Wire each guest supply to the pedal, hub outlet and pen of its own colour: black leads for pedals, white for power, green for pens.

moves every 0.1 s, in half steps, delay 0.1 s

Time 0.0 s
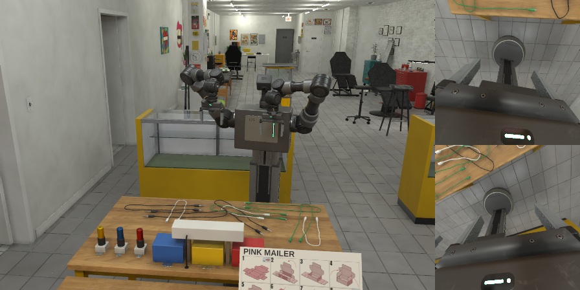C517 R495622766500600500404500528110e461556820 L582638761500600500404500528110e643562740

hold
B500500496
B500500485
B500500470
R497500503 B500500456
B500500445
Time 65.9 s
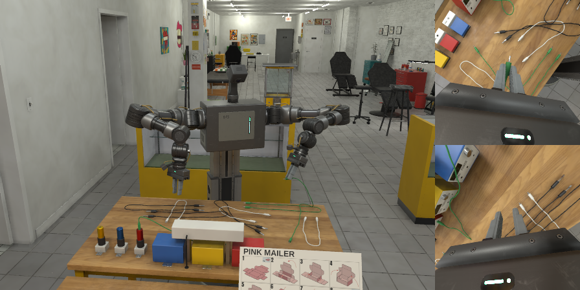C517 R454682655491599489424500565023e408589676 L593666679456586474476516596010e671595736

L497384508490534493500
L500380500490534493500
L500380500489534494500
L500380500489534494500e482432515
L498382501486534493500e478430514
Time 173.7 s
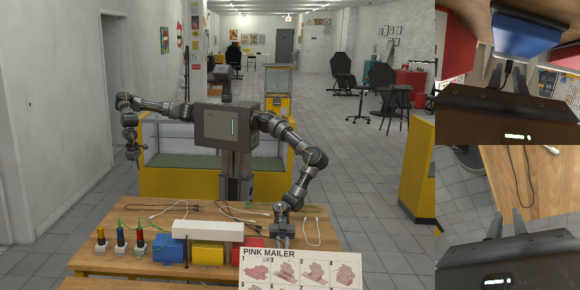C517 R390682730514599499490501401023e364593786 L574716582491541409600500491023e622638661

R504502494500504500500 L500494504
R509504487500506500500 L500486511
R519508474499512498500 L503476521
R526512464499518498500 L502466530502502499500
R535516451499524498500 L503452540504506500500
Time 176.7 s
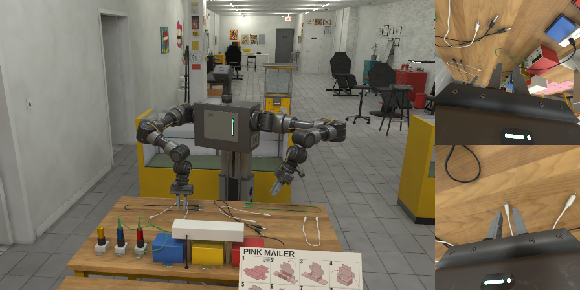C517 R458713671496597475401500514023e410620713 L568674639454589497506500400023e648609680

R505502498 L495504513499536483500
R502500499 L496506511498536481500e465480461
L497508508496536482500e464476464
L497510508496538482500
L497510508494538483500
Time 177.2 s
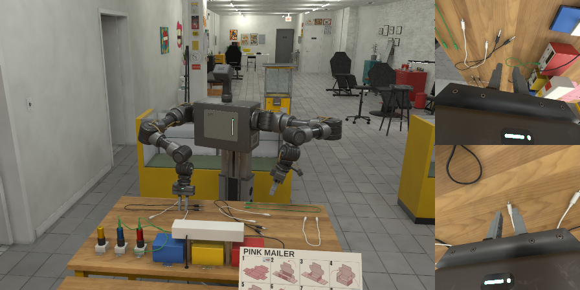C517 R459713671496597475402500517023e412621711 L568676642471595508471500404023e638603669

L496510506494536483500e462474469
L498508505493536484500e462466473
L498508505491536484500e462472475
L498508505491536484500e466472478
L496510506492536486500e464472479
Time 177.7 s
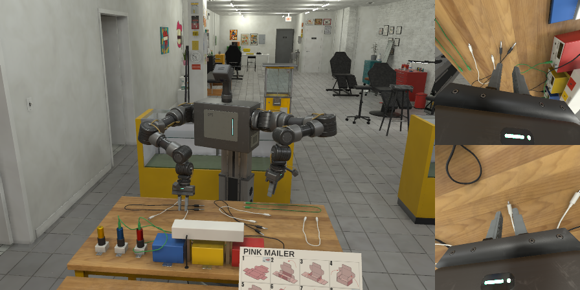C517 R459713671496597475402500517023e412621712 L567678643488599508442500418023e629596663

L497508503490538487500e468478482
L496508502488538488500e468482484
L496508502486536489500e474490486
L495506502486536489500
L495506502486536489500
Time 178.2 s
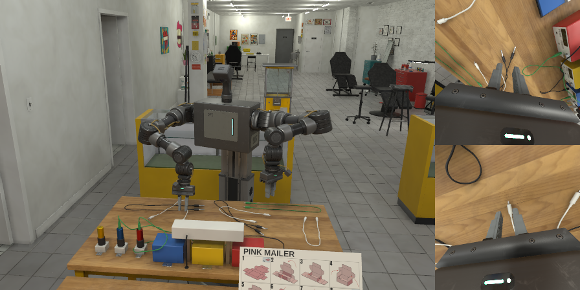C517 R459713671496597475402500517023e412621712 L566680644500600500419500441023e622592659

L495508502485536491500
L495508502486532493500
L496506502489528494500
L498504501491522495500
L498502501494514496500
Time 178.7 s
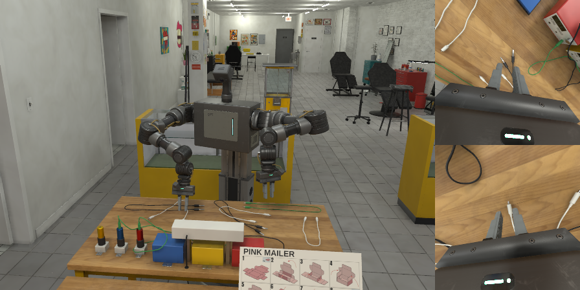C517 R459713671496597475402500517023e412621712 L565682644504599488407500464023e618592656

hold
hold
hold
R501508502496500500500
R499516503492502501500
R498530505486502502500
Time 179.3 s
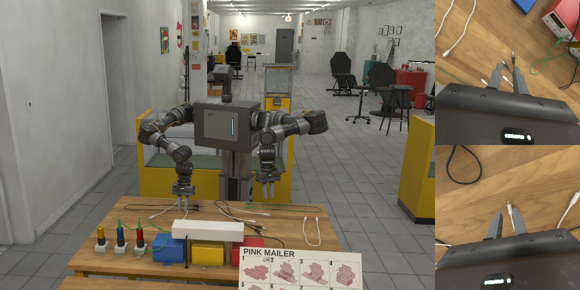C517 R459714671496596474402500517023e412621712 L565682644505599486406500467023e617592656

R498540505482502504500
R498548505482502504500
R500548504484502503500
R499542503487502501500e494550516
R499532503492500501500e494544516
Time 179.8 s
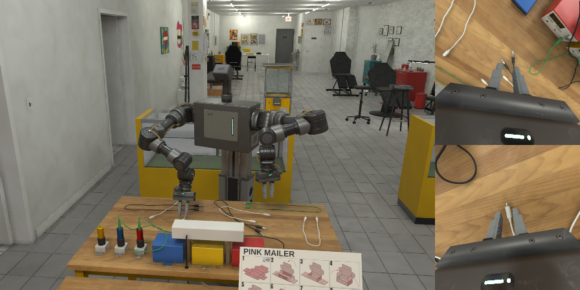C517 R459725672492592460402500519023e411633715 L565682644505599486406500467023e617592656

R499520503
R500512500
hold
R500502500
hold
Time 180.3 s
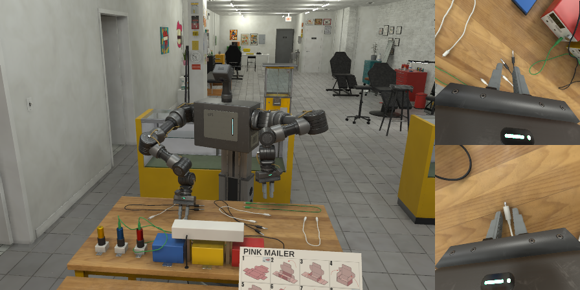C517 R458729672492591458402500519023e411637716 L565682644505599486406500467023e617592656

R501500502500500500477
hold
R500500500
L500500500
hold
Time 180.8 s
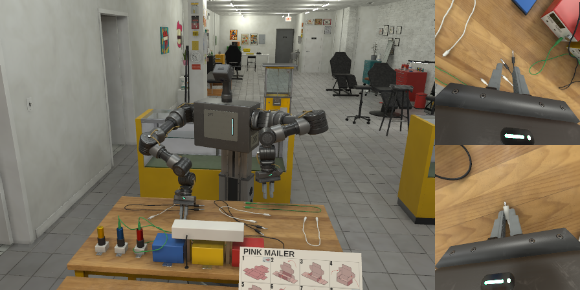C517 R458729672492591458402500519010e411637716 L565682644505599486406500467023e617592656

hold
hold
hold
R500494500
R499484503
R499470507502500495500
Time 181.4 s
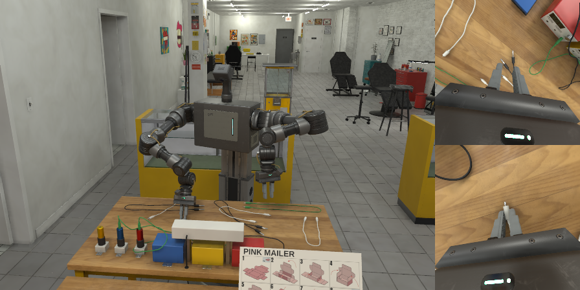C517 R458728672492591458402500519010e411636716 L565682644505599487406500467023e617592656

R499456512507498490500
R497442519510498484500
R496430526514498478500
R495424533517496470500e435448536
R495420537520496467500e429444543
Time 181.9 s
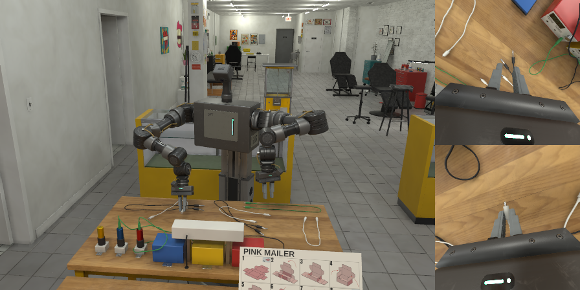C517 R458713677506594467403513518010e399626721 L565682644505599487406500467023e617592656

R495416537522494466500
R498414534520494467500
R498408525519494469500
R499404518516494473500
R499396507515494476500
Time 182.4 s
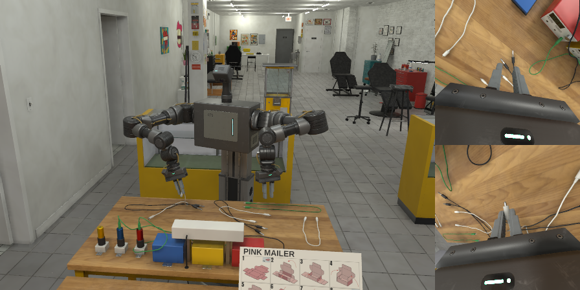C517 R457691685533593482408536518010e386614732 L565682644505599486406500467023e617592656

R500392500512494479500e483438521
R501386493511494482500
R502386490511494482500
R500386491511494482500
R500388491510494482500
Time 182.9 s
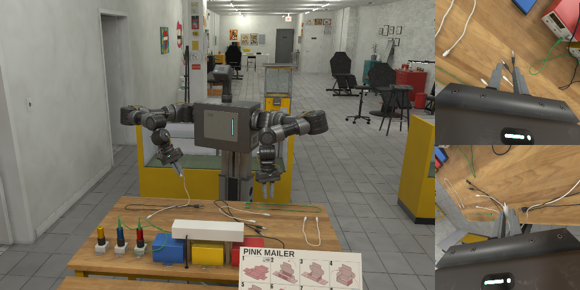C517 R457666684547588493414548518010e383603735 L565682644505599486406500467023e617592656

R499388492508494483500
R500388491506494484500e509444505
R501386493504494489500e513436505
R504388494500494496500e518430505
R505392496496496500500
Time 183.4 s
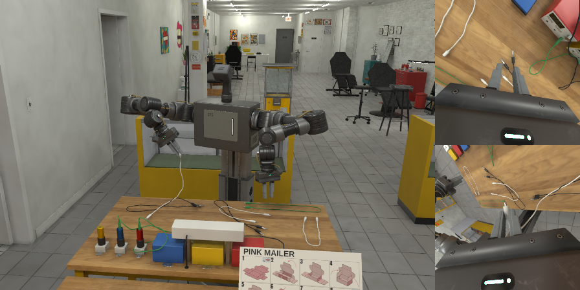C517 R457635682558582499420557515010e386585737 L565682644505599487406500467023e617592656

R505392496493496503500
R504400498494496505500e529422511
R503408497494496505500e532416518
R503418497494498505500e532424518
R503426497494498505500e532438516
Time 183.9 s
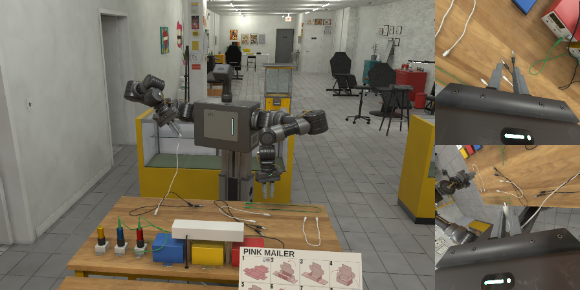C517 R458610681555583496417555510010e393566740 L565682644505599487406500467023e617592656

R504432498494498505500e533444514
R501434497495498504500e536438521
R501434497495496504500e539438522
R502434499495496504500e541446517
R504434498494498505500e543448518
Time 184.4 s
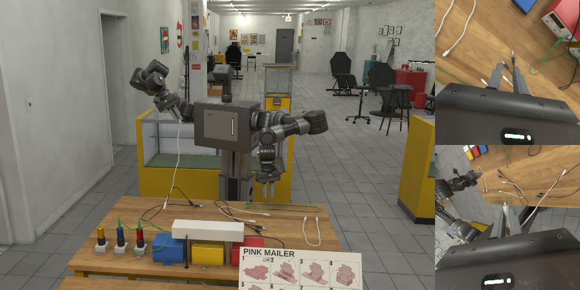C517 R458595680552585494415553505010e400554744 L565682644505599486406500467023e617592656

R504436498495498504500e548444524
R504436498495498504500e553444524
R502434499495498504500e556448521
R502442499495498504500e553458515
R501450497495498502500e550466513
